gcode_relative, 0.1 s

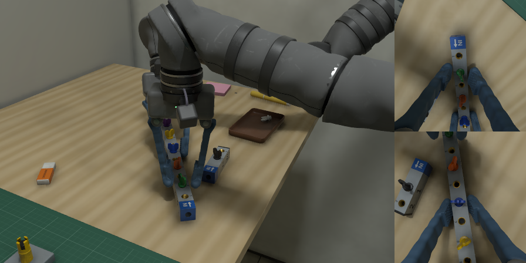R 629 -157 820, -2 50 -86, 100 3 0, 24. L 625 -27 845, 0 0 -100, 98 -21 0, 29. Camera 686 507 1207, -14 -88 -46, -99 15 1

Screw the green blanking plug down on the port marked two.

T1 G91 G1 X0.0 Y0.0 Z0.0 A0.0 B0.0 C0.0 S0.0
